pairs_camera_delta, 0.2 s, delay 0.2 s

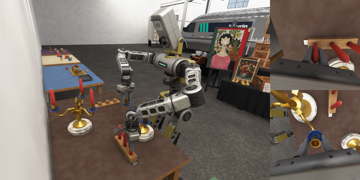R -59 74 972, -1 93 37, -75 24 -61, 43. L -20 305 775, -4 92 38, -30 -38 88, 20. Base. Camera 1418, 4 -92 -38

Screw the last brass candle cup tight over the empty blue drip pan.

R: position x=-1 y=+0 z=+0 rotation rx=+0.2 ry=-47.8 rz=-19.0 | L: position x=+0 y=+0 z=+0 rotation rx=+0.0 ry=+0.0 rz=+0.0 grip=-4
